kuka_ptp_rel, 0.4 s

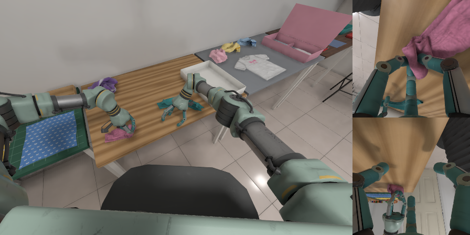R joints 71 -4 -83 26 -101 99 -12, 554 58 836, -34 46 -82, -94 -18 29, 89, tips 0 -53 147, 46 26 146, -46 26 147. L joints 79 52 -105 96 -107 68 111, 478 267 822, -1 -24 -97, 4 97 -24, 9, tips 0 20 147, 7 -5 147, -8 -5 146. Torso joints 397. Base. Head 3 52. Camera 103 6 1425, 62 3 -79, 5 -100 0

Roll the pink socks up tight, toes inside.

R: GRIP(90.0)
L: PTP_REL {A1 -7.90, A2 5.18, A3 7.96, A4 -6.09, A5 18.29, A6 -4.18, A7 -16.09}
L: GRIP(6.7)
